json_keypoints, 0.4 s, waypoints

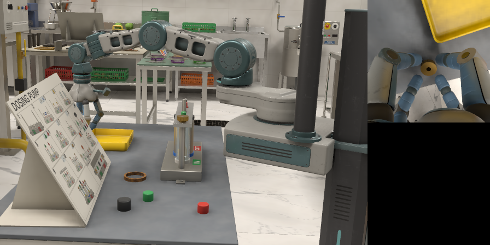R 754 78 27, 0 0 -100, 58 82 0, 40, tips 0 -29 157, 29 0 157, 0 30 157, -30 0 157. Base. Camera -407 1343 463, 49 -84 -24, -86 -51 3
{"arm": {"points": [754.0, 78.2, 147.4, 736.8, 53.8, 27.4, 771.2, 102.7, 27.4], "thumb": [0.0, -29.3, 157.5], "index": [29.4, 0.0, 157.4], "middle": [0.0, 29.5, 157.4], "ring": [-29.5, 0.0, 157.0]}, "base": [0.0, 0.0, 0.000]}

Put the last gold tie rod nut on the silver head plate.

{"arm": {"points": [754.1, 79.2, 139.8, 737.7, 55.6, 19.7, 771.3, 103.3, 19.9], "thumb": [0.0, -26.8, 157.5], "index": [26.8, 0.0, 157.5], "middle": [0.0, 27.1, 157.4], "ring": [-27.6, 0.0, 157.0]}}
